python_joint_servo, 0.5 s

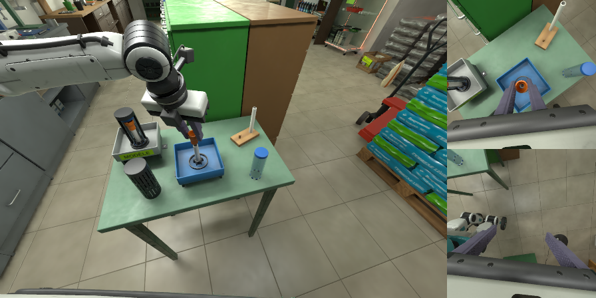R joints 45 116 -23 123 -60 100 -159, 251 -435 1111, 0 0 -100, 0 -100 0, 128. L joints 101 36 -91 111 82 -83 65, 492 105 1022, 34 -7 -94, -19 -98 0, 29. Torso joints 378. Base. Camera 149 3 1345, 67 3 -74, 4 -100 0
right.servo_j([0.791, 2.032, -0.398, 2.150, -1.052, 1.746, -2.783])
right.gripper.move(0.128)
left.servo_j([1.761, 0.627, -1.588, 1.933, 1.432, -1.449, 1.131])
left.gripper.move(0.029)
torso.move(0.378)
base.move(0.000, 0.000, 0.000)

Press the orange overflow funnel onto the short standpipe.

left.servo_j([1.738, 0.626, -1.599, 1.934, 1.407, -1.432, 1.136])
left.gripper.move(0.019)
